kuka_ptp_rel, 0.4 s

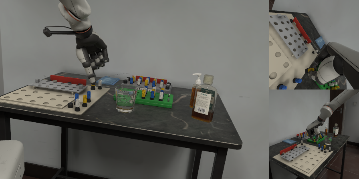R joints 22 27 101 -29 20 -1, 676 -275 837, -10 -27 -96, 98 -19 -4, 1, tips 21 48 176, 23 80 179, 9 62 99, -14 58 88, -30 57 80. Torso joints 428. Base. Camera -288 -203 1078, 93 -24 -27, -22 -97 9

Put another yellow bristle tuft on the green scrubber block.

PTP_REL {A1 6.30, A2 4.50, A3 -7.92, A4 29.03, A5 4.97, A6 -40.98}
GRIP(0.0)
